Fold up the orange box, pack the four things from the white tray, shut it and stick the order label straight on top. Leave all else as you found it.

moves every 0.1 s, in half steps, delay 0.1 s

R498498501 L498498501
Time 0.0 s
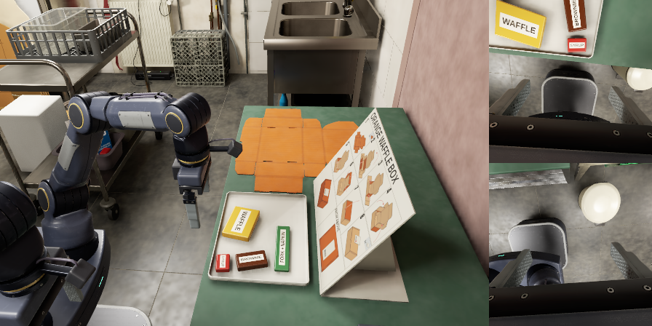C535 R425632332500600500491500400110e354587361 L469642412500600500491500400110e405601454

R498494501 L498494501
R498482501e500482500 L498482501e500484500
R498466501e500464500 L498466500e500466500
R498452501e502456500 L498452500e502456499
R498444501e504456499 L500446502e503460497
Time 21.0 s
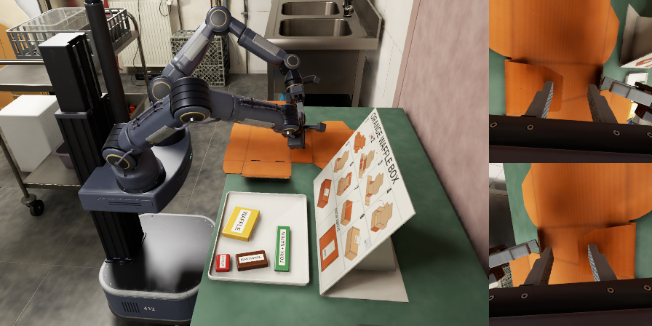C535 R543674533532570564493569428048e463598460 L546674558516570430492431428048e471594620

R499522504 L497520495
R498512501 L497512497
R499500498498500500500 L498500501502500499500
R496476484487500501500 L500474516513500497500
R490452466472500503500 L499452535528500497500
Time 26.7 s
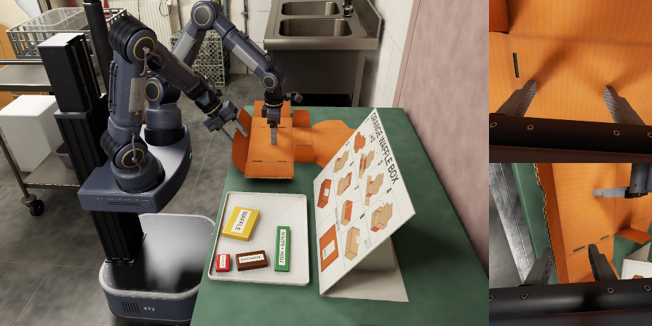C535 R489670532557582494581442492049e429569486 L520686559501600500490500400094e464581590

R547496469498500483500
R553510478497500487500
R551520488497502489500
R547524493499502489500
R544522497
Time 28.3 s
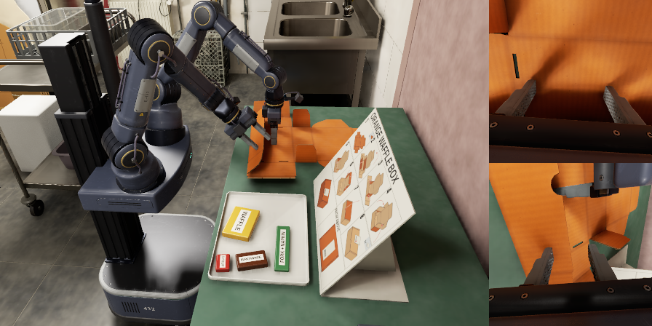C535 R508673528569572494572431492048e437572490 L520686559501600500490500400095e464581590

hold
hold
R484476496499496510500 L498506500
R471450491501494521500 L498514500
R470446486511510530500 L498520500
R481460485521528538500 L498526500
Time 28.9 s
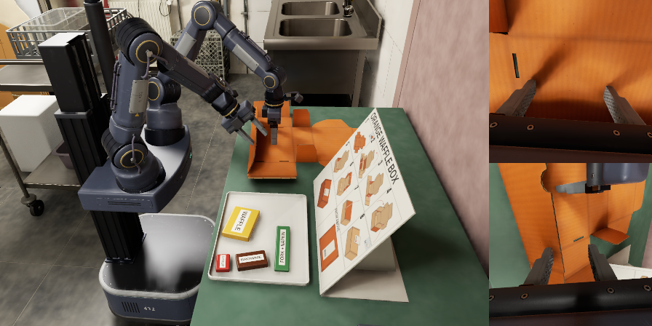C535 R504667526561579495579439493048e432570484 L520686559501600500491500400095e464581590

R493470486526538542500
R505476487525542541500
R521484489518548534500
R536492489512556526500
R551500488507560522500
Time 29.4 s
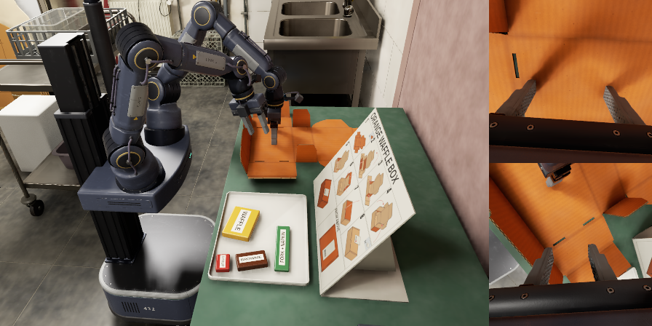C535 R505660523532595496584470454048e434571478 L520686559501600500491500400095e464581590

R561504489505560522500
R563506487505558522500
R565504490507560520500
R564504492507558520500
R565504490505560520500
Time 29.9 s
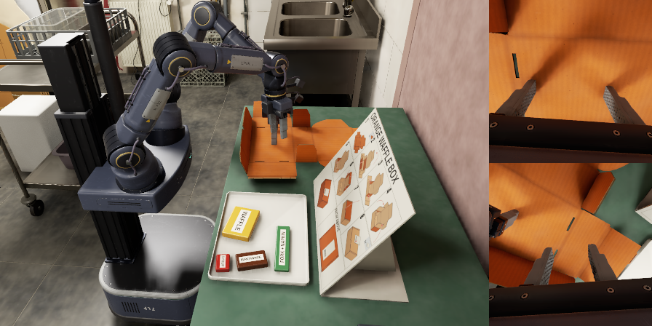C535 R523661520504600492545491411048e452580487 L520686559501600500491500400095e464581590

R564506492505560520500
R559510494505556520500
R547524495506544516500
R536540495504532509500
R519552497501514502500
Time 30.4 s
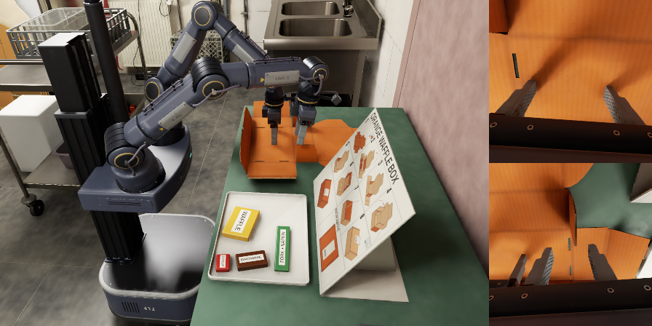C535 R538665518483599500498500400048e472599495 L520686559501600500491500400095e464581590

R506554500500504500500
R502536500
hold
hold
hold
hold
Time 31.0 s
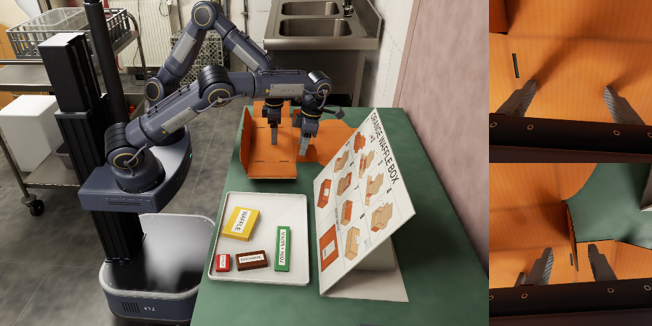C535 R540675517483599501494500400048e475605495 L520686559501600500491500400095e464581590

hold
R498498500
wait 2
R498500500
hold
R500500500500500500460
R502498500500500500460
R502498499500498500460
R502500499500498500460
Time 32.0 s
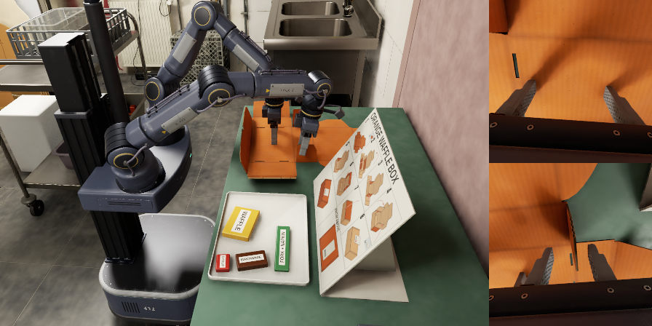C535 R540674517483599501495500400040e475605495 L520686559501600500491500400095e464581590

R500500498500500500468
hold
hold
hold
hold
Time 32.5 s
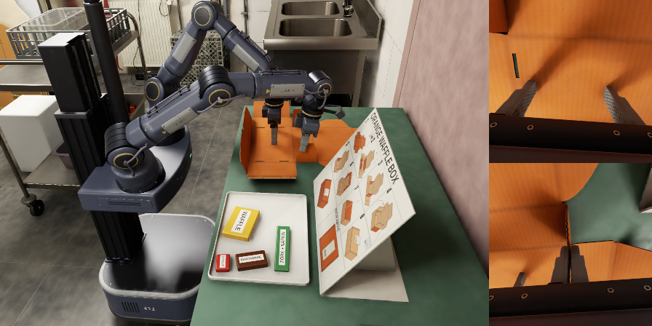C535 R540674517483599501495500400002e476606495 L520686559501600500491500400095e464581590

R496498499500500492500
R492498500498500483500
R488498499497500472500
R484498500497500464500
R480500499497500456500
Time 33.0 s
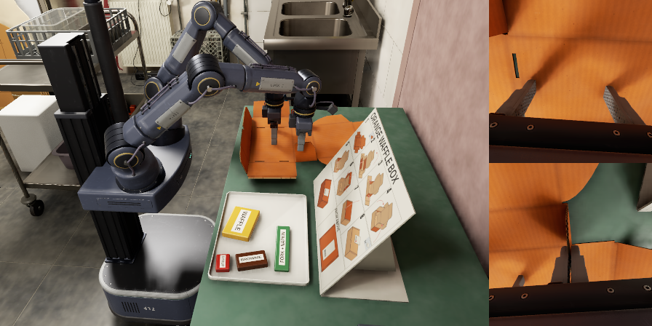C535 R538674517499600500495500400002e469596493 L520686559501600500491500400095e464581590

R477500500498500452500
R473502499496500450500
R471506501497500454500
R465510501
R458518502
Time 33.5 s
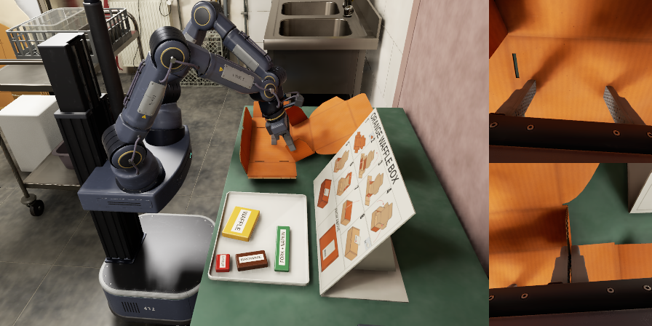C535 R533673518542591498495500400002e448578492 L520686559501600500490500400095e464581590

R453526505499498512500
R451536504500498516500
R458542504499498518500
R462548505499498520500
R470552505499498520500
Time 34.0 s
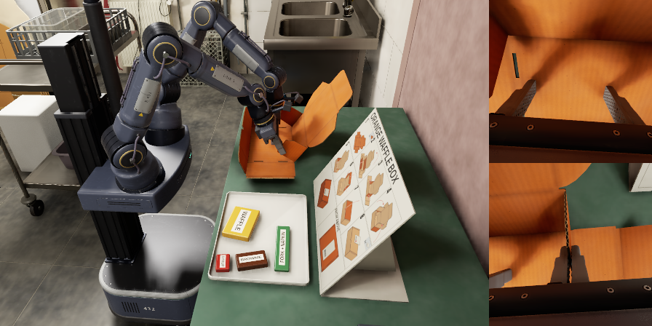C535 R524677518542591498494501400002e444575493 L520686559501600500490500401095e464581590

R475556502499498518500
R485560502499498518500
R493560502499498518500e545528495
R500550500
R502538499501498513500
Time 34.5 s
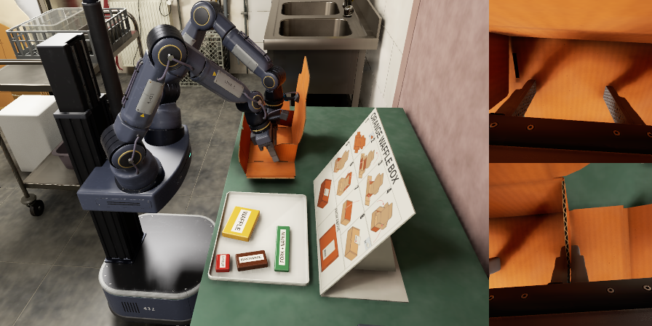C535 R519684518536593498494500400002e447577493 L520686559501600500490500401095e464582590

R504536499
L498526501
L498520501500500500460
L498484501500498500460
L497438503499496498460
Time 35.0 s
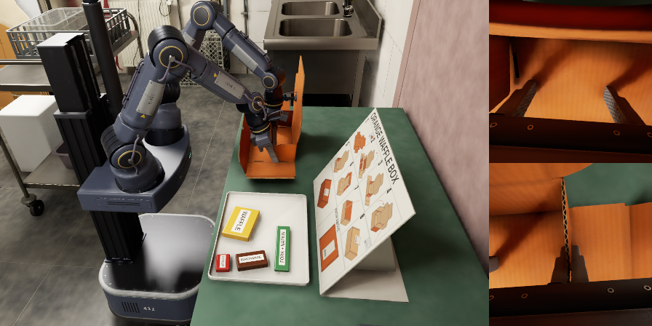C535 R519685518535594498495500400002e448577493 L519686559502600500490500400095e464581590

L496396507500496494500
L483390518500496494500
L457422549500498498460
L431464577501500504460
L419488591500500506469
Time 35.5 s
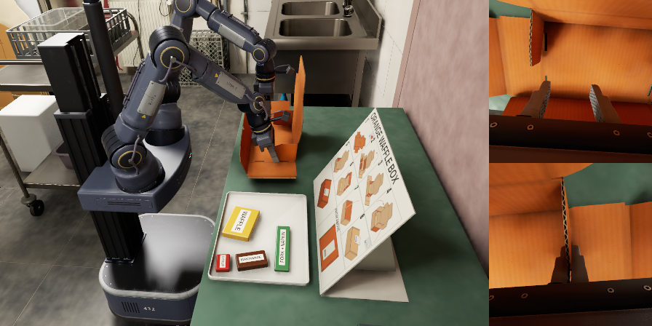C535 R519685518535594498495500400002e448578493 L514664565505600499493500400055e449573599

L414498596
L414502594501500504500
L419508591501500504500
L439544569501500504500
L464582544501500504500
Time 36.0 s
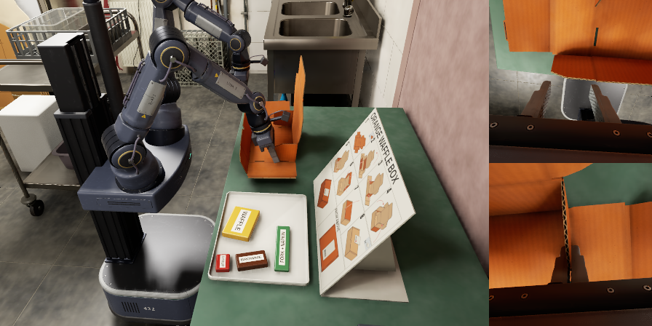C535 R519685518535594498495500400002e448578493 L490664592502600499493499400046e426569616

L495592521
L523580508
L549548502
L569518497
L574500486
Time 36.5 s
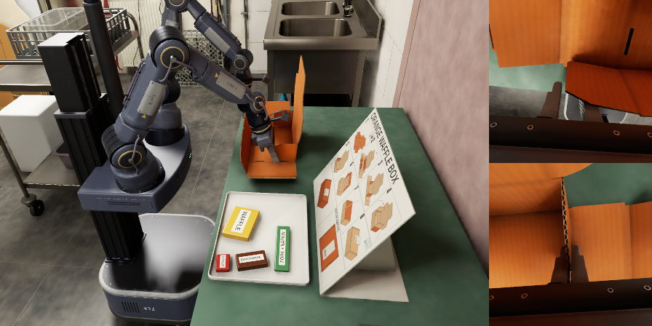C535 R520685518535594498495500400002e448577493 L494683597500600499493499400024e438571613

L570500470
L556500450
L533500434
L506500429
L483500430
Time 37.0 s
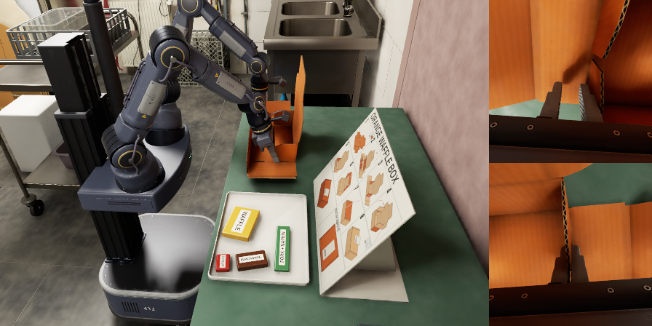C535 R520685518535594498495500400002e448577493 L508683585500600500493500400023e450574605

L463500441
L454500455
L469500476
L489498495
L508484517
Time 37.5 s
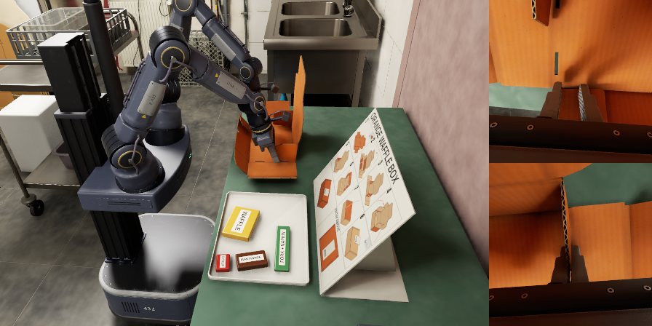C535 R520685518535594498495500400002e449578493 L500682573501600500493500400024e448572601

L522468535
L524462550
L519460554
L511448546500500492500
L506436533501500482500
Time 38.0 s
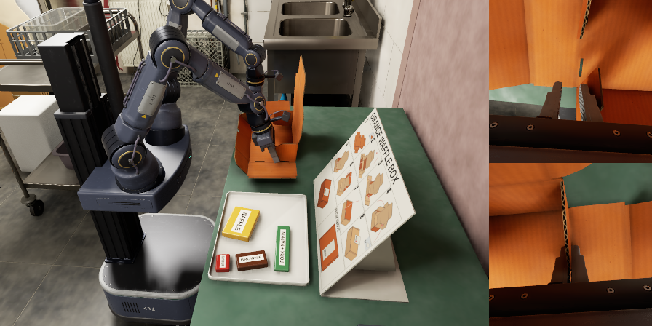C535 R520685518535594498495500400002e449578492 L504673584501600499493499400024e444571606

L503434511499500473500
L504444491498500467500
L501474471499500463500
L496500458497500462500
L496506468498500475500
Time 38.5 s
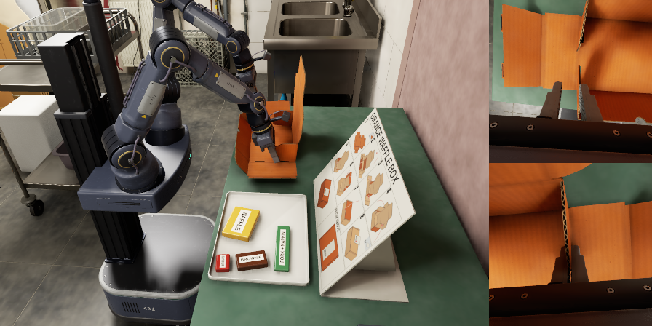C535 R520685518535594498495500400002e449578492 L504660583531595498493500400024e426568615

hold
hold
hold
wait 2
L504502499
L504504499
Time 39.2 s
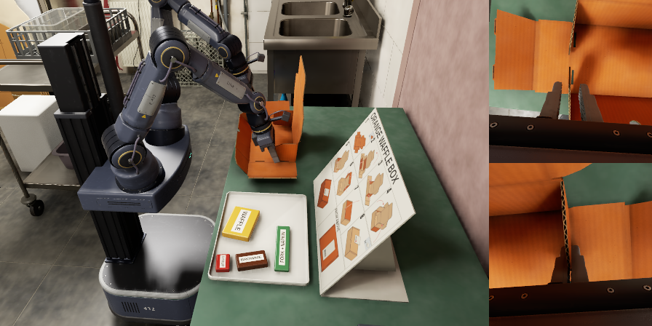C535 R520685518535594498495500400002e449578492 L504661580538593497493500400024e423568616

hold
hold
hold
L507526498499498498519
L511550497499496496500
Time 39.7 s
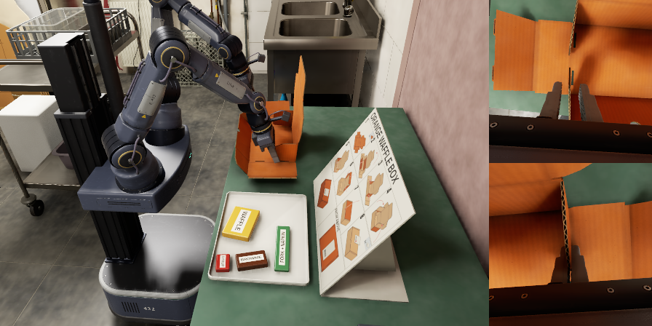C535 R520685518535594498495500400002e449578492 L504662580538592497493500400024e424568616

L515564498501496494500
L517568498500498494500
L515566498500500494500
L513556499500500494500
L517542496
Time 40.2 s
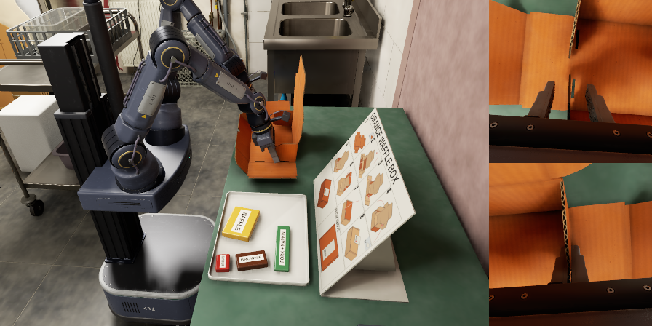C535 R520685518535594498495500400002e449578492 L508678580542591498496500400043e436569608

L524526496
L533512498
L539510500
L544510499
L540510498
